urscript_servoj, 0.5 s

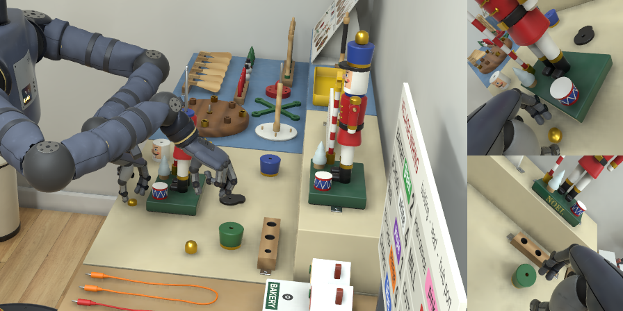R joints 79 49 -78 108 53 -75 59, 583 -190 143, 0 0 -100, 100 3 0, 37, tips 16 21 125, 24 73 126, 7 73 125, -10 40 66, -21 39 60. L joints 80 -3 -104 104 68 -115 166, 380 -25 31, 0 0 -100, -53 -85 0, 37, tips 15 -21 125, 24 -73 125, 6 -73 125, -10 -40 66, -21 -39 59. Torso joints 649. Base. Camera 668 -1728 953, -2 90 -42, 100 5 5
servoj([1.3797, 0.8509, -1.3626, 1.8839, 0.9262, -1.3158, 1.0272]) # right
rq_move(156) # right
set_thumb([0.016, 0.021, 0.125]) # right
set_index([0.024, 0.073, 0.126]) # right
set_middle([0.007, 0.073, 0.125]) # right
set_ring([-0.010, 0.040, 0.066]) # right
set_little([-0.021, 0.039, 0.060]) # right
servoj([1.3973, -0.0517, -1.8176, 1.8105, 1.1932, -2.0104, 2.8976]) # left
rq_move(157) # left
set_thumb([0.015, -0.021, 0.125]) # left
set_index([0.024, -0.073, 0.125]) # left
set_middle([0.006, -0.073, 0.125]) # left
set_ring([-0.010, -0.040, 0.066]) # left
set_little([-0.021, -0.039, 0.059]) # left
set_torso([0.649])
set_base([0.000, 0.000, 0.0000])

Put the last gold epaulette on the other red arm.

servoj([1.3791, 0.8492, -1.3632, 1.8799, 0.9265, -1.3144, 1.0254]) # right
rq_move(154) # right
servoj([1.3421, -0.0491, -1.8279, 1.7826, 1.1310, -2.0082, 2.8785]) # left
rq_move(234) # left
set_thumb([0.015, -0.030, 0.125]) # left
set_index([0.024, -0.065, 0.125]) # left
set_middle([0.006, -0.063, 0.125]) # left
